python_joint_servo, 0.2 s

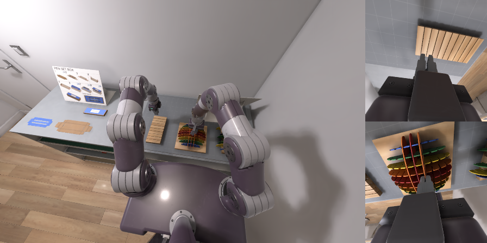R joints -25 43 23 92 -1 23 27, 428 -18 116, 0 -1 -100, -2 -100 1, 1. L joints 11 49 24 68 -1 39 -101, 535 287 136, 1 1 -100, -100 1 -1, 8. Torso joints 883. Base. Camera 13 12 866, 54 8 -84, 15 -99 0
right.servo_j([-0.438, 0.752, 0.395, 1.598, -0.014, 0.398, 0.466])
right.gripper.move(0.001)
left.servo_j([0.198, 0.851, 0.412, 1.185, -0.015, 0.684, -1.764])
left.gripper.move(0.008)
torso.move(0.883)
base.move(0.000, 0.000, 0.000)

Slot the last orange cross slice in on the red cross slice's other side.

right.servo_j([-0.439, 0.754, 0.393, 1.596, -0.015, 0.401, 0.468])
right.gripper.move(0.016)
left.gripper.move(0.009)
